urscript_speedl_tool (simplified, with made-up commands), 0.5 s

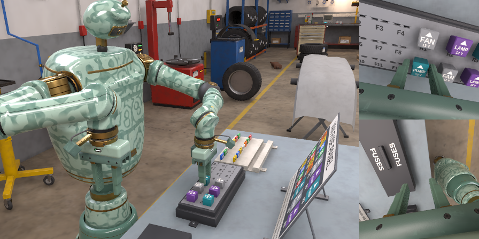R -180 397 679, -1 100 1, -92 -1 39, 40. L 72 546 979, 1 100 0, -44 0 -90, 37. Base. Camera 618, -1 32 95, 100 3 0

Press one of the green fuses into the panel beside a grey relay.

right: speedl(in_tool([0.000, 0.000, 0.000, 0.00, 0.00, 0.00]), a=5)
right: rq_move(163)
left: speedl(in_tool([-0.005, -0.089, -0.076, 0.01, -0.01, -0.41]), a=5)
left: rq_move(169)
set_base([0.000, 0.000, 0.000])
